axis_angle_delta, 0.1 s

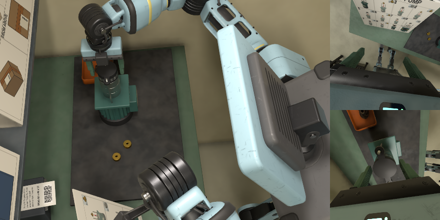R 510 -460 242, 0 0 -100, -99 17 0, 77. L 442 121 460, 0 0 -100, 0 -100 0, 110. Base. Camera 488 421 1337, -9 -54 -84, -98 22 -4

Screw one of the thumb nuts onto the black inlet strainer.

right position: 0.0 0.0 0.1; rotation: -0.86 -0.15 -0.49 0.1
left position: 0.0 0.0 0.0
base: 0.0 0.0 0.0
